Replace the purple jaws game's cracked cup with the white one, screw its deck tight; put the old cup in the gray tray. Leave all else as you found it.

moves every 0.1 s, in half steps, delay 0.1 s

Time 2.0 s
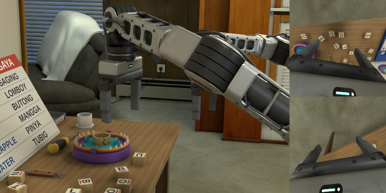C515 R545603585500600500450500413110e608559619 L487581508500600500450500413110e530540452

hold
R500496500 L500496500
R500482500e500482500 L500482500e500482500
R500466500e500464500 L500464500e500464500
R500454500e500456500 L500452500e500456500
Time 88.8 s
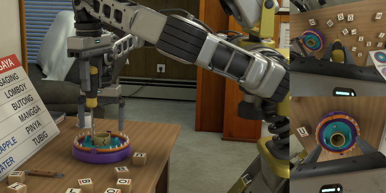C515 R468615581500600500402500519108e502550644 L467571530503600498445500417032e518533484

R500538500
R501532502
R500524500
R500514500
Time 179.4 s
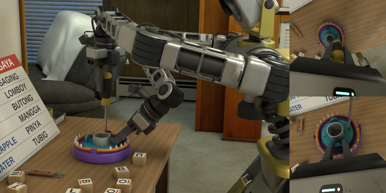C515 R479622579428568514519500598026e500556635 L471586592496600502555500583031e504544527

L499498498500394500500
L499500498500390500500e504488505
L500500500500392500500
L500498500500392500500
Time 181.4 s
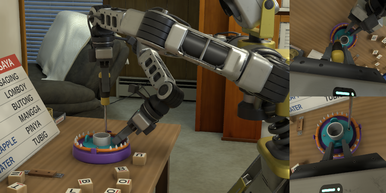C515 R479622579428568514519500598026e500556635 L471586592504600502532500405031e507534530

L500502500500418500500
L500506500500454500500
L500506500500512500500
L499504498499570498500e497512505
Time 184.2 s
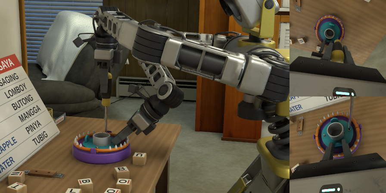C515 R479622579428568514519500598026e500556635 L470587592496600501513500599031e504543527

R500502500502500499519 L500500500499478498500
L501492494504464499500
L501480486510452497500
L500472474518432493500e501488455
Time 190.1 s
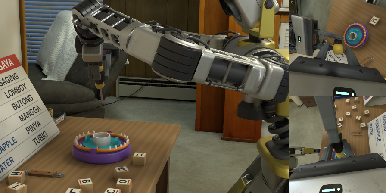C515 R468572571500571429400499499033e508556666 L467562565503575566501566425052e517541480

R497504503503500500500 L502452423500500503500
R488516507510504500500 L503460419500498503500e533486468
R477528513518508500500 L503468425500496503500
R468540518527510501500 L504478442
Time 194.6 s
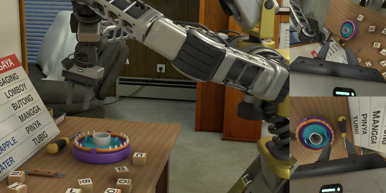C515 R450598588480598506406480526044e503545644 L468550541499574567501567426052e525540472

hold
hold
hold
hold
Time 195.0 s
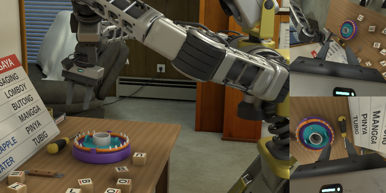C515 R450598588480598506406480526044e503545644 L468550541499574567501567426052e525540472

done
